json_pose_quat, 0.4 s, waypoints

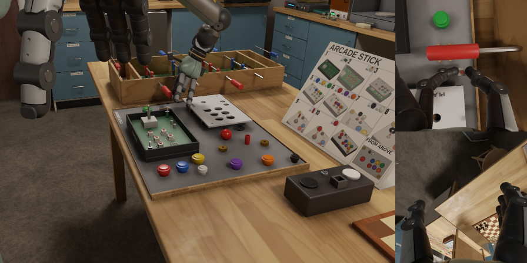R 493 -264 417, 0 0 -100, 0 100 0, 126, tips 0 -75 145, 23 74 147, 0 74 147, -23 74 147. L 301 631 58, -43 -21 -88, -45 89 0, 10, tips 0 16 145, 23 -103 128, 0 -11 143, -23 -105 127. Base. Camera 655 -545 507, -20 88 -44, 97 23 2
{"right": {"position": [0.493, -0.264, 0.417], "rotation": [0.001, 0.000, -1.000, 0.001], "gripper": 0.126, "thumb": [0.000, -0.075, 0.145], "index": [0.023, 0.074, 0.147], "middle": [0.000, 0.074, 0.147], "ring": [-0.023, 0.074, 0.147]}, "left": {"position": [0.301, 0.631, 0.058], "rotation": [0.241, 0.226, -0.942, 0.055], "gripper": 0.010, "thumb": [0.000, 0.016, 0.145], "index": [0.023, -0.103, 0.128], "middle": [0.000, -0.011, 0.143], "ring": [-0.023, -0.105, 0.127]}, "base": [0.000, 0.000, 0.000]}

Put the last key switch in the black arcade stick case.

{"right": {"position": [0.493, -0.265, 0.417], "rotation": [0.000, 0.000, -1.000, 0.000]}, "left": {"position": [0.303, 0.621, 0.118], "rotation": [0.243, 0.226, -0.942, 0.056], "gripper": 0.000, "thumb": [0.000, 0.011, 0.143], "index": [0.023, -0.102, 0.129], "middle": [0.000, -0.004, 0.140], "ring": [-0.023, -0.105, 0.126]}}
